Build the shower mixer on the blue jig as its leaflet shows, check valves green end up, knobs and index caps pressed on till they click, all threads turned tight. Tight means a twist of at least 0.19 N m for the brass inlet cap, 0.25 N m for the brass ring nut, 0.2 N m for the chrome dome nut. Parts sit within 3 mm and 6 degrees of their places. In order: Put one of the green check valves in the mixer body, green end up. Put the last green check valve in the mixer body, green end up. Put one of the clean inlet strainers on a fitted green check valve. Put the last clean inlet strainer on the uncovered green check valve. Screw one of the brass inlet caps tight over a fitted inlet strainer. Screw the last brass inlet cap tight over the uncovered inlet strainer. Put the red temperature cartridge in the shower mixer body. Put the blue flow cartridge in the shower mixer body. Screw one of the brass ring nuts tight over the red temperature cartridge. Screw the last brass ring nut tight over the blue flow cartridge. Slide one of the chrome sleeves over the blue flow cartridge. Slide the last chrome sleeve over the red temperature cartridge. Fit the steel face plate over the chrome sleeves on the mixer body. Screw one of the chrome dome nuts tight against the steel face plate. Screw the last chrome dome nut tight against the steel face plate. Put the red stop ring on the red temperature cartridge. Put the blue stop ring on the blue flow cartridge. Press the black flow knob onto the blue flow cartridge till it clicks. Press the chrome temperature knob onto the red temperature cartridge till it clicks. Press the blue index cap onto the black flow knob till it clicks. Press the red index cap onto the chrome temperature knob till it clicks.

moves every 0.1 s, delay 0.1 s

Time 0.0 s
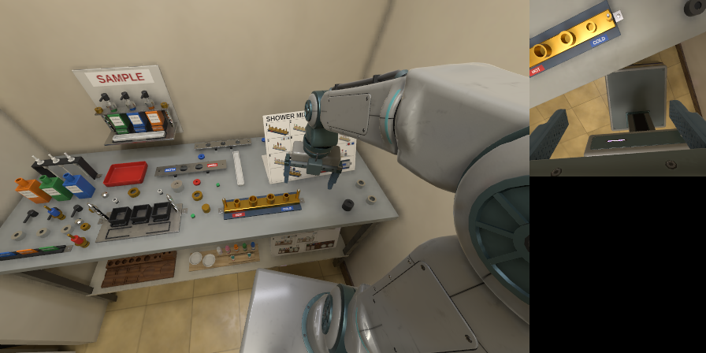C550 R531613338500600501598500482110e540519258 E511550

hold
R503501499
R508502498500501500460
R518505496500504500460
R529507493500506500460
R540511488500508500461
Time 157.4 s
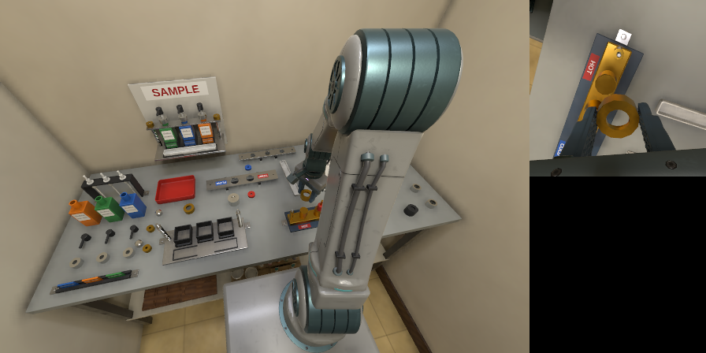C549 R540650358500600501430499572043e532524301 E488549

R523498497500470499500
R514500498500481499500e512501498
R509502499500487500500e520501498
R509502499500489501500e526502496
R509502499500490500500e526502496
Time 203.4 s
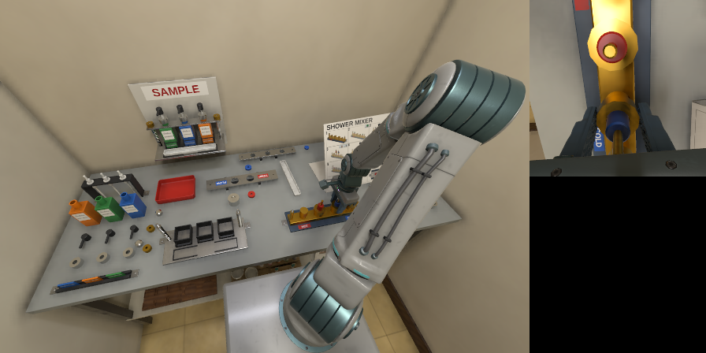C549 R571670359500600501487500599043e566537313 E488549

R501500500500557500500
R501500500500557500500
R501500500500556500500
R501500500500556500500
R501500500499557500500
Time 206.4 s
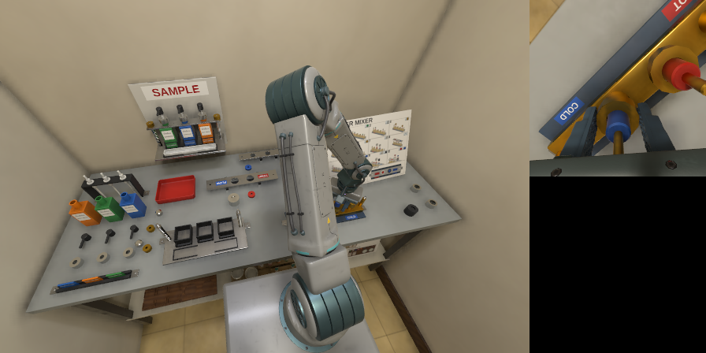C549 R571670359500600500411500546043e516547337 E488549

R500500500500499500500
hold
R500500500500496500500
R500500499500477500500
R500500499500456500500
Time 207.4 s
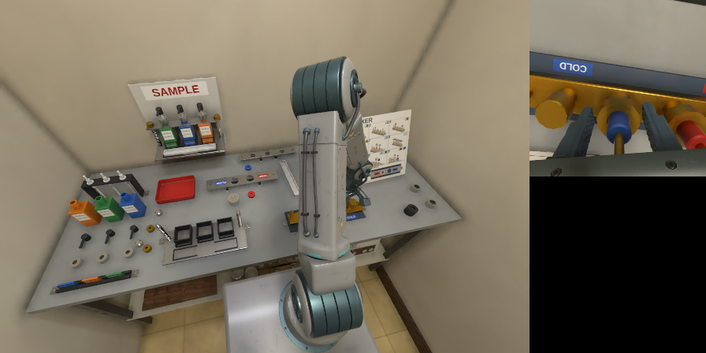C549 R572670359500600501415501447052e526542332 E488549

R501500501500444500500
R500499501500444500500
R500499500499443500500
R500500500499443500500
R500500500500444500500
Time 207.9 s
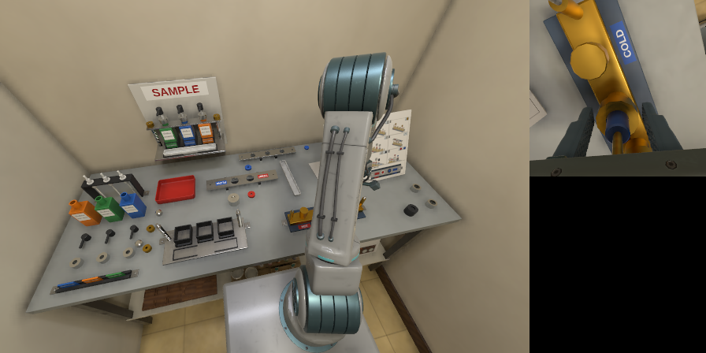C549 R572670360501600500502500400052e536538327 E488549

R500500500500444501500
R500499500500444501500
R500500501500444500500
R500500501500444500500
R499500500500443500500
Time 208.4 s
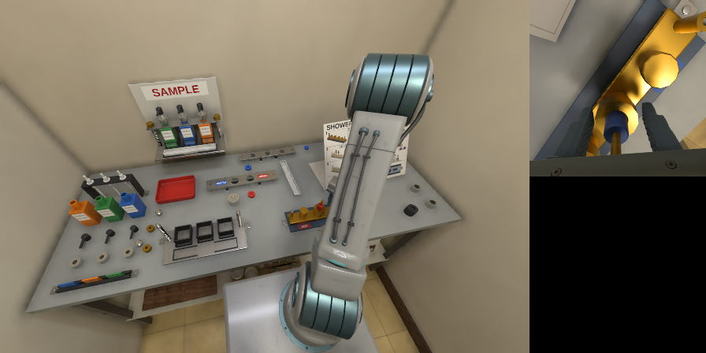C549 R572670360500600501586500449052e546536323 E488549

R499500500500443500500
R499500500500444500500
R500500500500444500500
R500500500500444500500
R500500499500444500500
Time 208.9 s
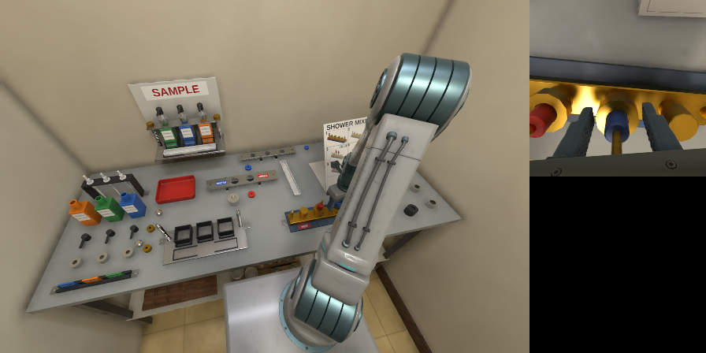C549 R572670360501600501588499547052e554536319 E488549

R499500499500444500500
R500500499500444500500
R500500500500444500500
R500500500500444501500
R500500499500443501500
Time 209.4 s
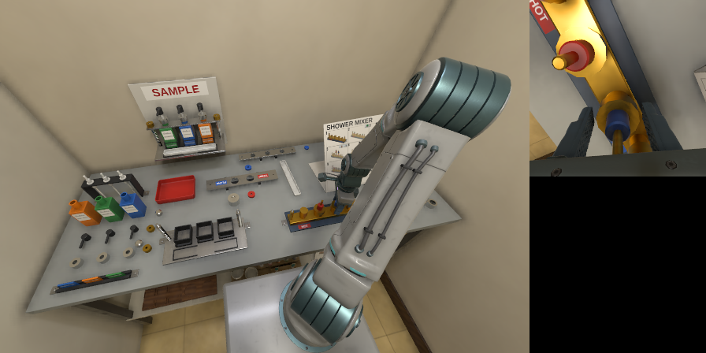C549 R572670360501600501506499600052e563536315 E488549

R500500499500443500500
R500500500500444500500
R500500500500444500500e516505492
R501500500501444500500
R500500499501447500500
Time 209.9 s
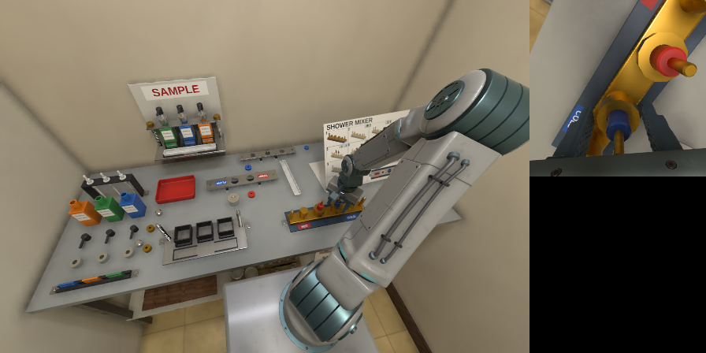C549 R572670359500600500417500556052e573539310 E488549

R500500500500466500500
hold
hold
hold
R500500499500500500460
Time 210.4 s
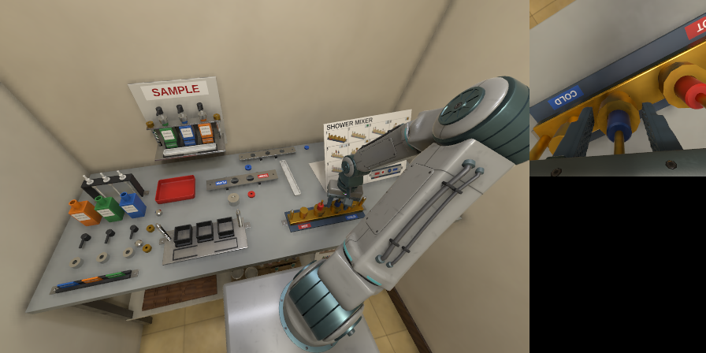C549 R572670359501600500402501520052e577540308 E488549

R500500500500500500460
R500500500500500500460
R500500500500500500490
R500500500500500500490
R500500500500500500490
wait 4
R500500500500523500500
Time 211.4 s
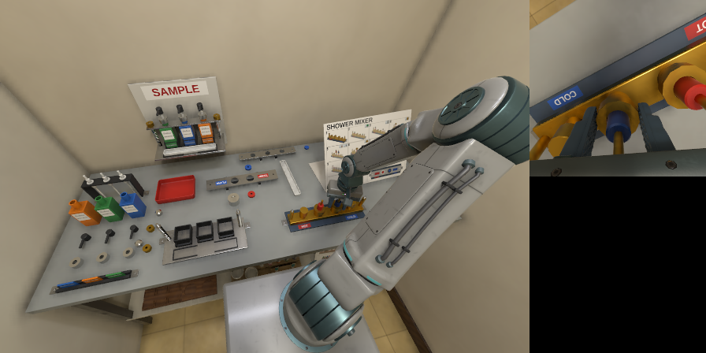C549 R572670359500600500402500519043e577540308 E488549

R500500500500546500500
R500500500500557500500
R500500500500557500500
R500500500500556500500
R501500500500556500500
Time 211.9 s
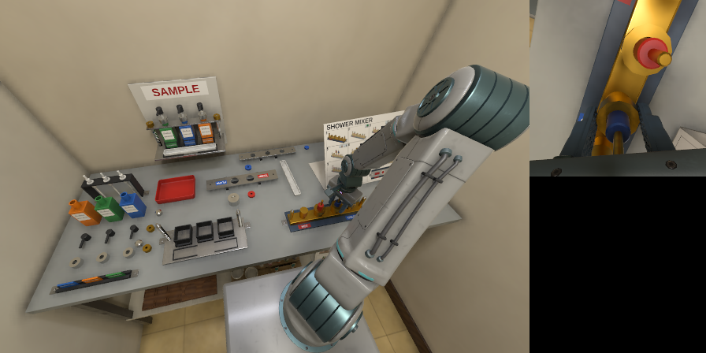C549 R572670359500600501448500586043e570538311 E488549

R501500500500557500500
R501500500500557500500
R501500500500556500500
R501500500499556500500
R501500500499557500500
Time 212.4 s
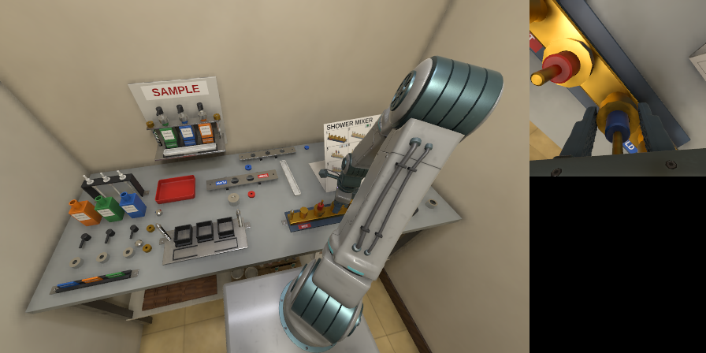C549 R572670360500600501546499589043e561536316 E488549

R501500500499557500500
R501500499499556500500
R501500499499556500500
R501500499499557500500
R501500499499557500500
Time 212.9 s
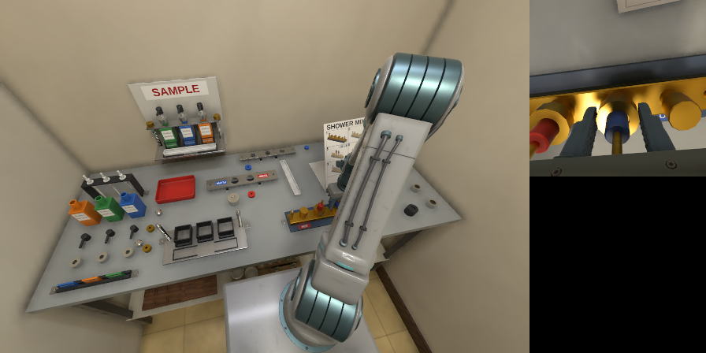C549 R572670360500600501600500507043e552536320 E488549

R501500499500556500500
R501500499500556500500
R501500499500556500500
R501500499500557500500
R501500499500557500500
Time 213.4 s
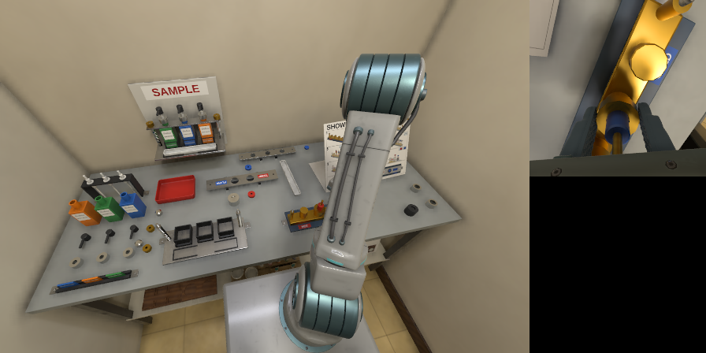C549 R572670360500600501558501418043e544536324 E488549

R501500499500556500500
R501500499500556500500
R501500499500556500500
R501500499499557500500
R501500499499557500500
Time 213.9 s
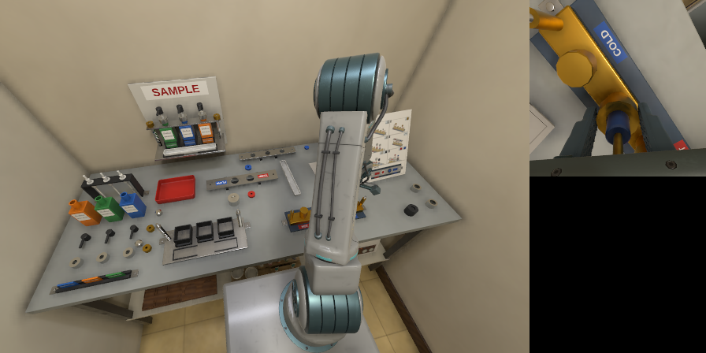C549 R572670359500600501460501408043e535538328 E488549

R501500499499556500500
R501500499499556500500
R501500499499557500500
R501500500499557500500
R501500500500556499500
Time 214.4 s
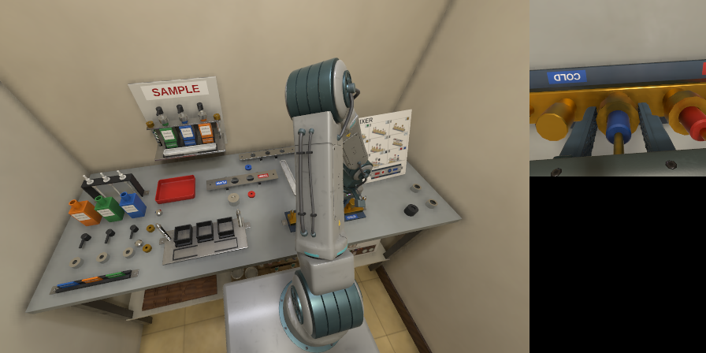C549 R572670359500600501401500487043e524543333 E488549

R501500500500553499500
R501500500500535500500
R501500499500514500500
hold
hold
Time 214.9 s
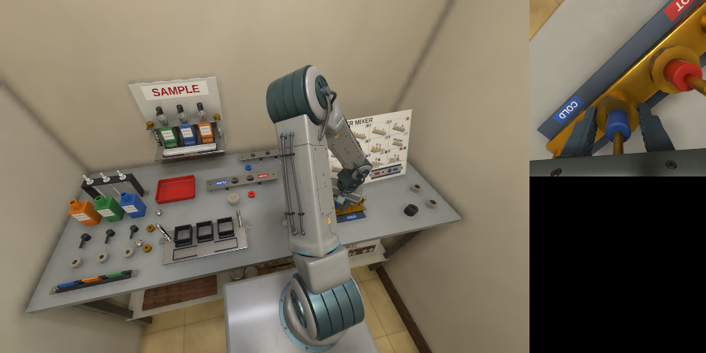C549 R571670359500600501410500544043e516547337 E488549

R501500499499502500510
hold
hold
R499501499500500500500
hold
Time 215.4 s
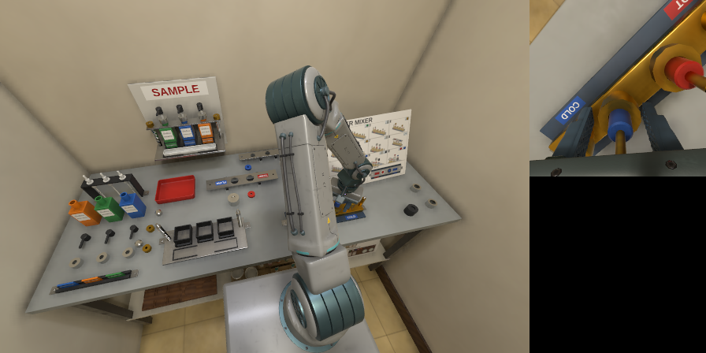C549 R572670359500600500411500546053e516547337 E488549

R500500500
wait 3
R500494500
R500487500
R500474500
R502465500500498500500
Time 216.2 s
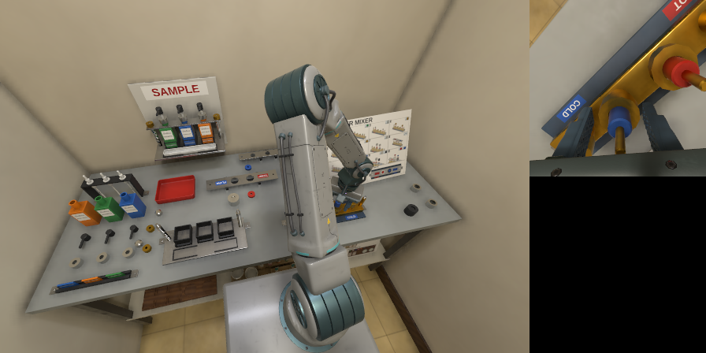C549 R572668359500600500411500546053e515546335 E488549

R507462500500492500500
R514466501500485500504
R524474503500476500500
R533481504500467500500
R538488504499462500500
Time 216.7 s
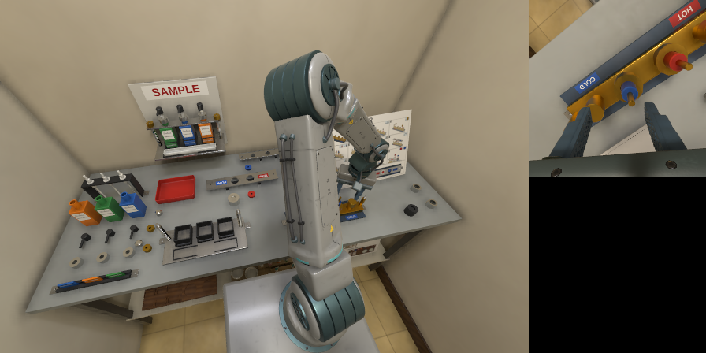C549 R577651360500600501404500526057e517538326 E488549

R539493504500460500500
R539497504500460500500
R539500503500460500500
R539503504500460500500
R539504504500460500500
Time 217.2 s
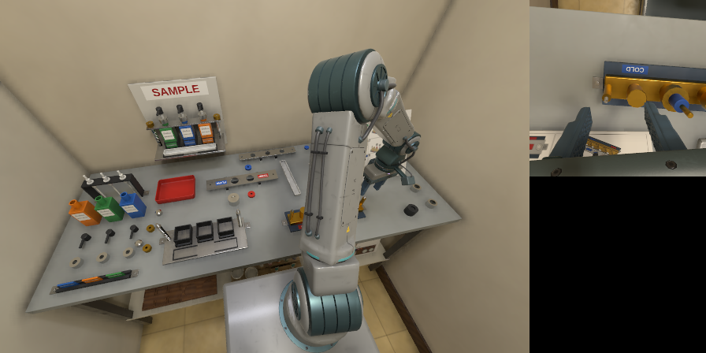C549 R597647362500600500410500457057e534538327 E488549

R539505504500460500500
R539506504500459500500
R539508504501459500500
R539509503501460500500
R539509503500460500500
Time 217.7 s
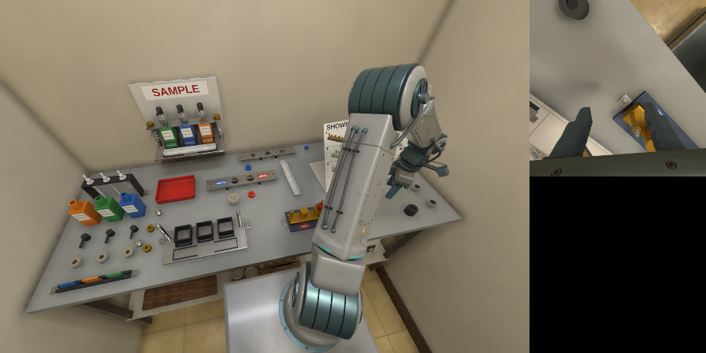C549 R618650364500600500462500408057e553543330 E488549

R539510504500460500500
R538511504500460500500
R538511504501460500500
R538512504501460500500e532521500
R539513503500461499500e532524499
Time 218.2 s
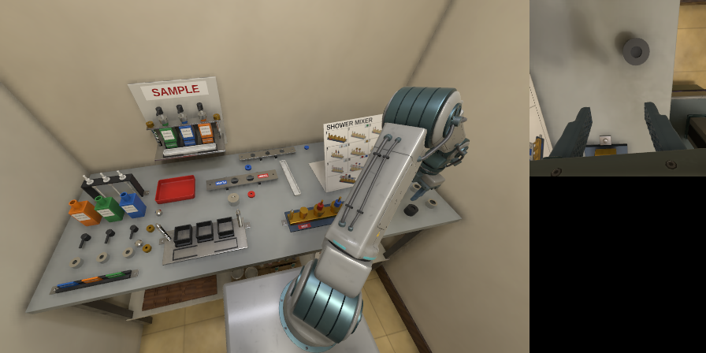C549 R638655366500600500533500406057e572552330 E488549

R538514504500461499500e533526497
R538514504501460500500e534528495
R538514504501460500500e534530495
R538516504500461500500
R538517504500461499500
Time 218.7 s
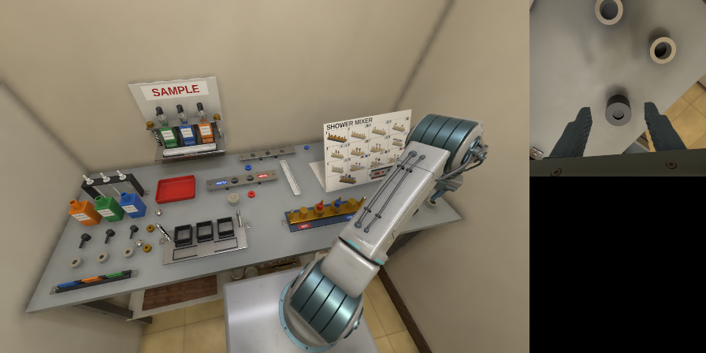C549 R658662368500600500587500451057e589566328 E488549

R536518503501462499500
R532517503501467500500
R526516502500473500500
R518514502500482499500
R510510501501490499500
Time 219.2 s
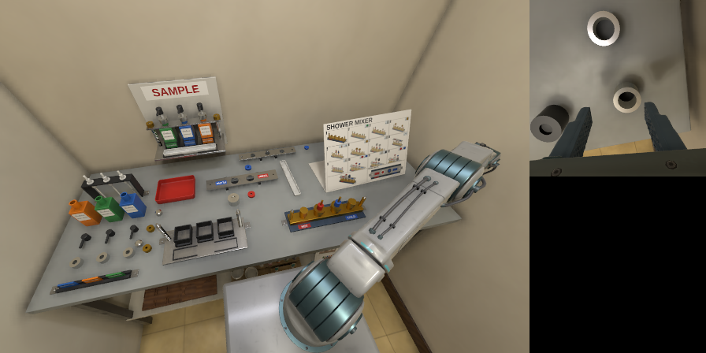C549 R676671369500600500599500511057e604588325 E488549

R504505501501495500500
hold
hold
hold
R498502500
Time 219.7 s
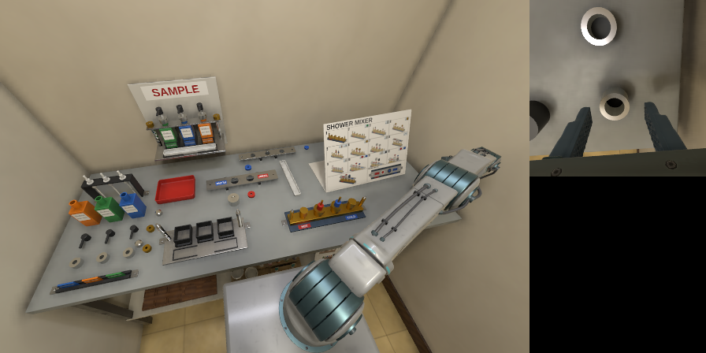C549 R679674370500600501598500521057e606593325 E488549

R496506501
R496511501
R498514500
R500514500
R500511500
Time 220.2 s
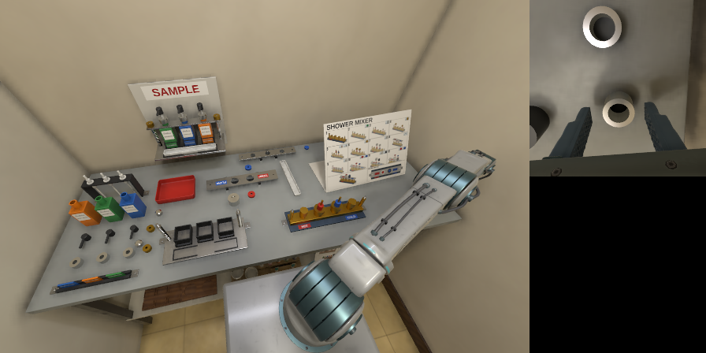C549 R678678370500600501598500521057e606594325 E488549

R500506500
hold
hold
R500499500500500500460
R500500500499500500460
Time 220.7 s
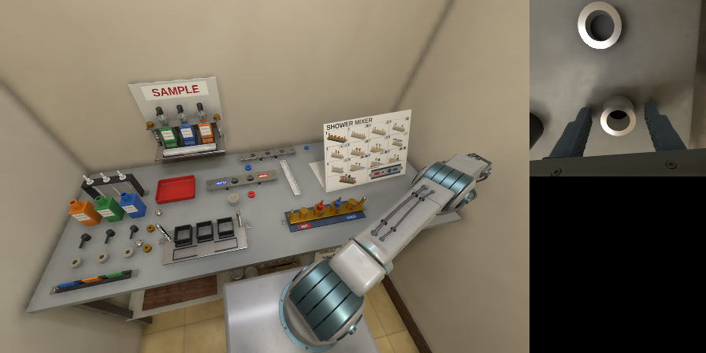C549 R678681370500600501598500521057e606596325 E488549

R500500500500500500460
R499500500500500500490
R500500500500500500490
R500500500500500500490
hold
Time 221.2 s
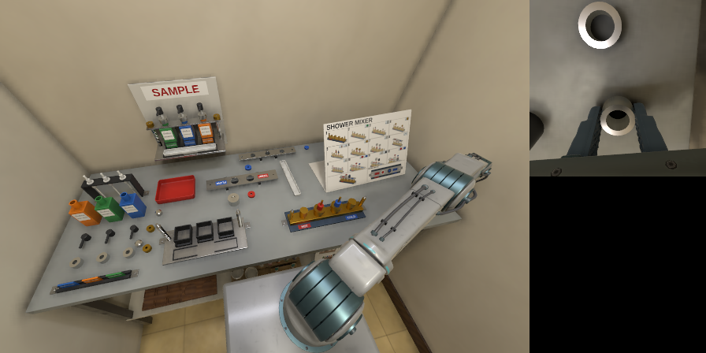C549 R678681370500600500598500521034e606596326 E488549

hold
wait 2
R499495500
R498488500
R490481499
R479477498
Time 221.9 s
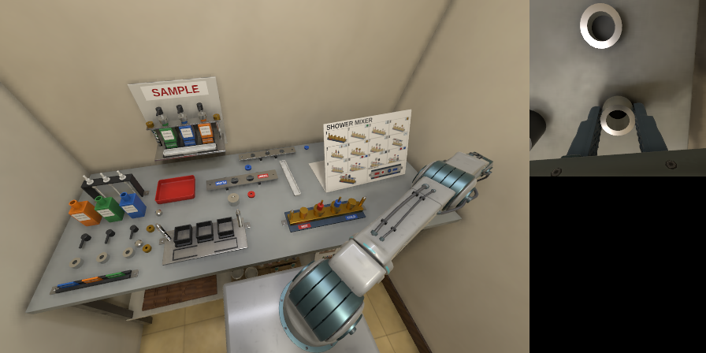C549 R677679370500600500598500521034e606594325 E488549

R464474497
R452473496
R443474494
R439477493
R438479493
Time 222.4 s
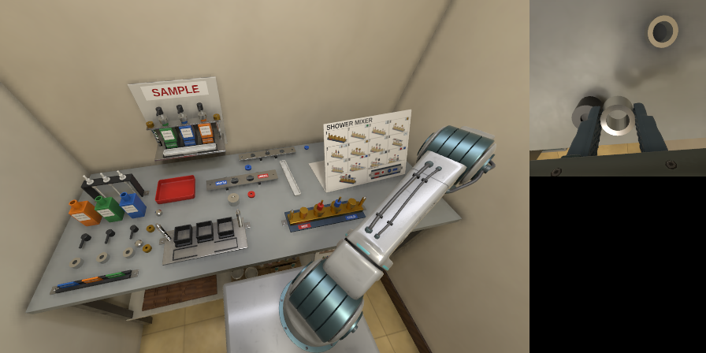C549 R658667368501600501598499521034e593566324 E488549

R438480494
R437482494
R436483494
R436484494
R437485494
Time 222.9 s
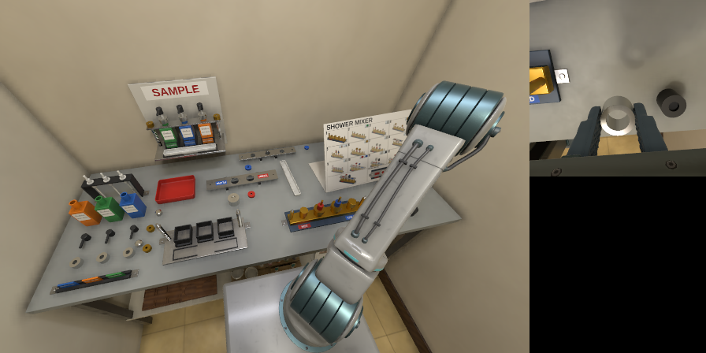C549 R625657365501600501598499521034e572544319 E488549

R437487494
R436488494
R436489494
R438491494
R446495494
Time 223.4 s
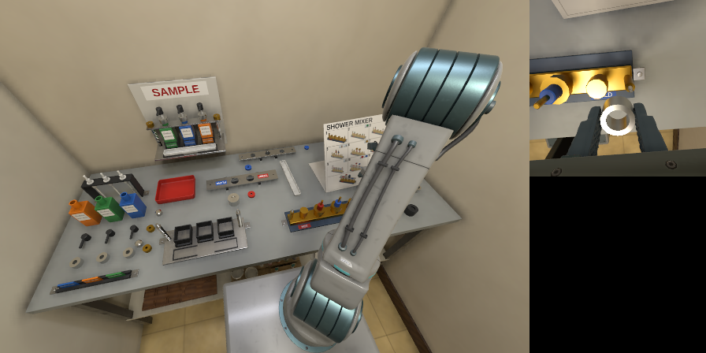C549 R592650362501600501598499521034e553531311 E488549

R456498495
R471502497
R484504499
R493503500
hold
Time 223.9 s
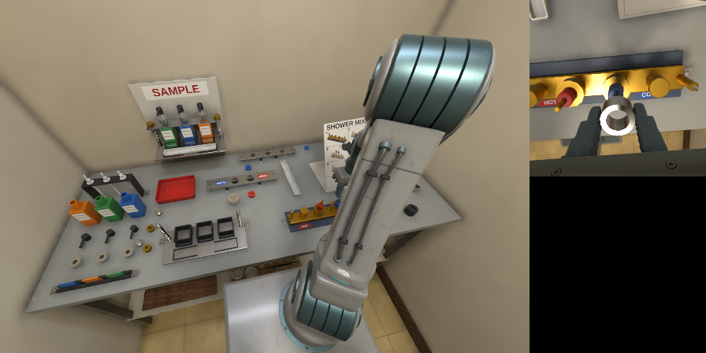C549 R572650359500600501598500521034e544527306 E488549

R500500500
hold
hold
R500500500
R500505500
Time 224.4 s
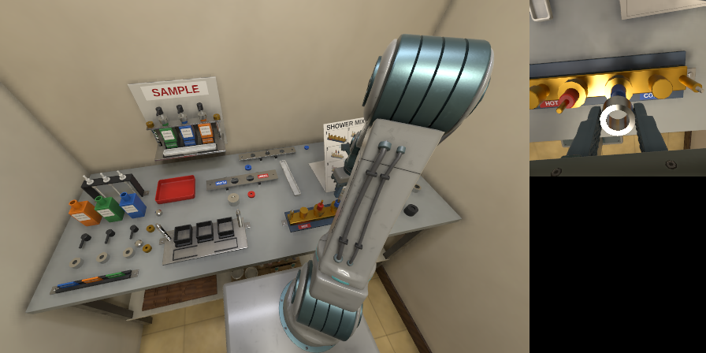C549 R571650359500600501598500521034e544527306 E488549

R500513501
R500519501
R500520500
R500518499
R501515499
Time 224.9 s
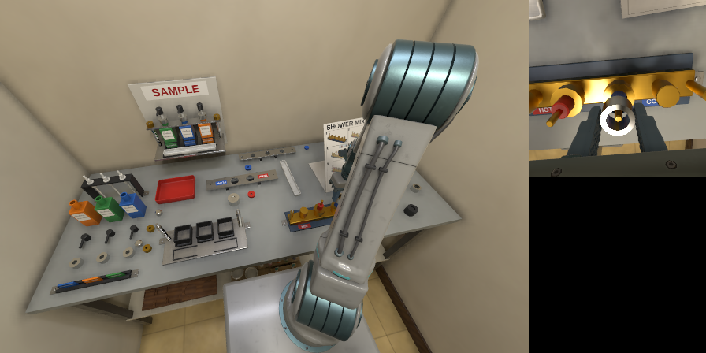C549 R571658360500600501598500521034e546529311 E488549

R501512500
R500512500
R500511500
R500509500
R500506500
